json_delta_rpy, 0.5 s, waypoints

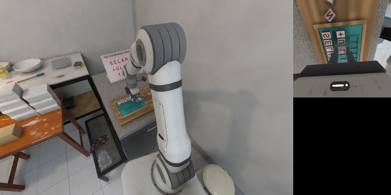R 525 62 85, 0 0 -100, -97 -25 0, 25. Base. Head -17 46. Camera 1 126 637, 66 -20 -72, -29 -96 0

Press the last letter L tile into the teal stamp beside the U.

{"arm": {"position": {"x": 0.8, "y": -0.1, "z": -10.6}, "rotation": {"roll": 0.0, "pitch": 0.0, "yaw": 0.1}, "grip": 0.00}, "base": {"forward": -0.1, "left": 0.0, "turn_left": 0.0}}
